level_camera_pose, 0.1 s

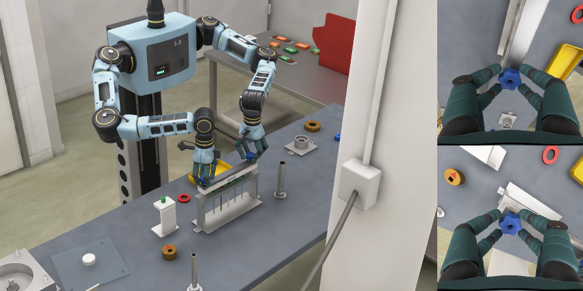R -42 1062 1515, 0 100 1, 28 -1 96, 26, tips 18 -21 131, 19 21 131, -19 21 131, -19 -21 131. L 118 1061 1660, 0 100 0, -86 0 51, 26, tips 18 21 131, 19 -21 131, -19 -21 131, -19 21 131. Base. Camera 1269, 0 52 85, 100 0 0
R490765629500600501528499596026t500500500i500500500m500500500r500500500 L530765665500600500414500551026t500500500i500500500m500500500r500500500 B500500500

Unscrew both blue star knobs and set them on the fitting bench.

R490766629500600501577499564017t500505500i500495500m500496500r500505500 L530765665500600500456499590016t500494500i500505500m500505500r500496500
